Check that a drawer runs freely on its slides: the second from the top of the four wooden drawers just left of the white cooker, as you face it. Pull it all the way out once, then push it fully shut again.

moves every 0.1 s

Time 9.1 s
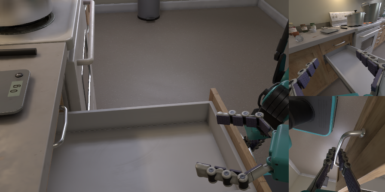C536 R579663414500592539401505488011e613525424 L530595349413522543542490590116e636507358

R517498502502499496500
R510498502501499498500
hold
hold
hold
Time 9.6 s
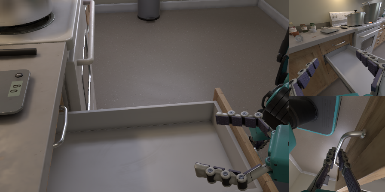C536 R582663414502591541401507488011e613525423 L530595349413522543542490590116e636507358

R493498500498500502500
R478498498496500505500
R457498495491500511500
R440498493488499516500
R432498492486498519500
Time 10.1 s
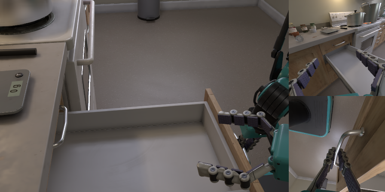C536 R571663413493594533401497489011e611524426 L530595349412522543542490590116e636507358

R429499492486497520500
R430499492487497519500
R430499492487496518500
R431499492488496517500
R432499492489496516500
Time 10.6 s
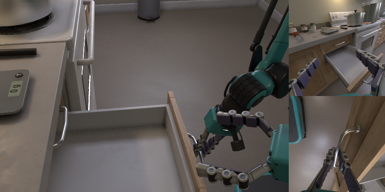C536 R539663409467593514406468489011e604526432 L530595349413522543542490590116e636507358

R432499492490496515500
R432499492491495514500
R432498492492495513500
R433498492493495512500
R433498492493496511500
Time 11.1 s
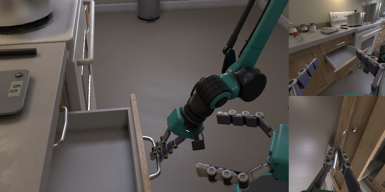C536 R509663406448585499415448490011e594534435 L530595349413522543542490590116e636507358

R433498492494496510500
R433498492495496509500
R434498492496496509500
R434498492496497508500
R436498492497497507500
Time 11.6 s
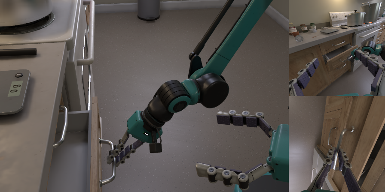C536 R481663402439578491422438491011e584546438 L530595349413522543542490590116e636507358

R441498493
R450498494498498504500
R460498495
R470498496
R479498497
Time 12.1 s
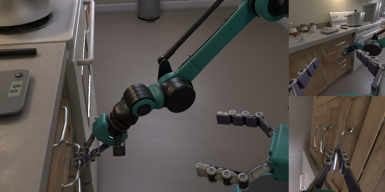C536 R456663399435575487426434491011e578560439 L530595349413522543542490590116e636507358

R486498498
R493498499
hold
hold
hold
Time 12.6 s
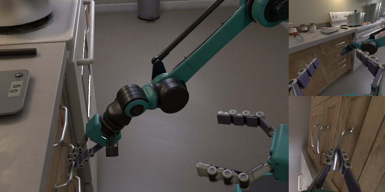C536 R453663399435575487426434491011e577563439 L530595349412522543542490590116e636507358

R497497500500499501524
hold
hold
hold
hold
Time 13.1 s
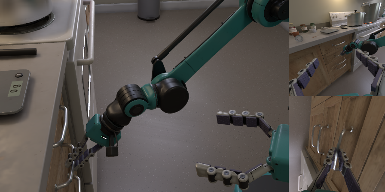C536 R452663399435575487426434491013e577563439 L530595349413522543542490590116e636507358

R498498500
hold
hold
R507493501
R516485503
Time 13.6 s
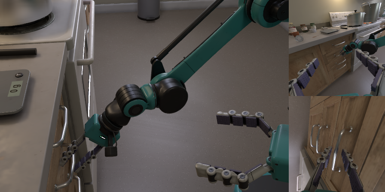C536 R452662398434574487426433491035e577563439 L530595349413522543542490590116e636507358

R528474506
R538465508
R546462509500500500523
R551464509
R550470509500500500540
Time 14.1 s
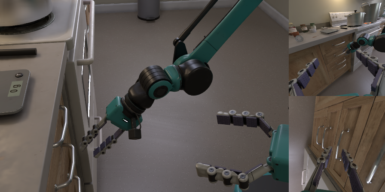C536 R469649401434574486427433491037e586541441 L530595349412522543542490590116e636507358

R544477509500500499540
R532485507500500499525
R518492504
hold
R501498500
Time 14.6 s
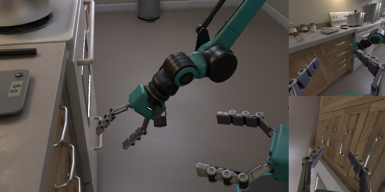C536 R481643404434574486426433491080e593531443 L530595349413522543542490590116e636507358

hold
hold
hold
hold
hold
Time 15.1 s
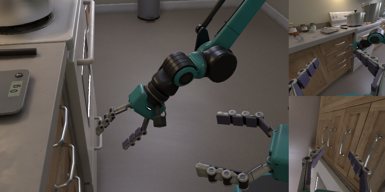C536 R481643403435574486426433491080e593531443 L530595349413522543542490590116e636507358

hold
hold
hold
hold
hold
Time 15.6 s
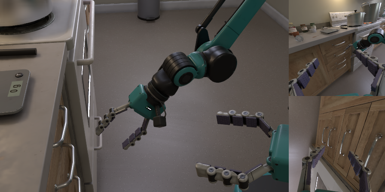C536 R481643403435574486426433491080e593531443 L530595349413522543542490590116e636507358

hold
hold
hold
hold
hold
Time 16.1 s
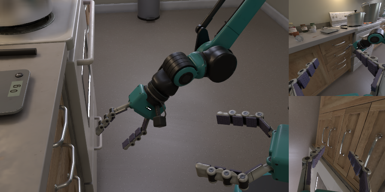C536 R481643403435574486426433491080e593531443 L530595349413522543542490590116e636507358

done
